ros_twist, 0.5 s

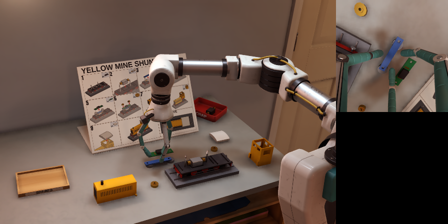R 604 92 37, 0 0 -100, 99 -16 0, 43, tips 0 -28 200, 24 14 199, -24 14 199. Camera -419 768 878, 72 -50 -48, -54 -84 5

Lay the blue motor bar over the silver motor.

twist: {linear: {x: -0.001, y: -0.001, z: -0.031}, angular: {x: 0.00, y: 0.00, z: 0.00}}
gripper: {position: 0.033}
thumb: {thumb_x: 0.000, thumb_y: 0.004, thumb_z: -0.001}
index: {index_x: -0.005, index_y: -0.002, index_z: 0.000}
middle: {middle_x: 0.003, middle_y: -0.004, middle_z: 0.000}
